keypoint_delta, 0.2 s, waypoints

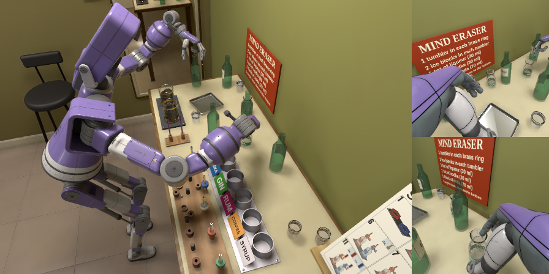R 123 812 899, -28 86 42, 76 -6 64, 34, tips 15 13 125, 15 80 126, 6 44 74, -10 40 66. L -96 685 1317, -2 91 -41, -100 0 6, 74, tips 15 -2 124, 23 -91 126, 7 -91 126, -10 -40 66. Base. Camera 956, -3 69 73, 100 4 0

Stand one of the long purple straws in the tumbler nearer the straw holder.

R459468507516509487485509476t500510500i500488500m501499501r500500500 L500500500495500500504500500t500501500i500500500m500500500r500500500 B500500500
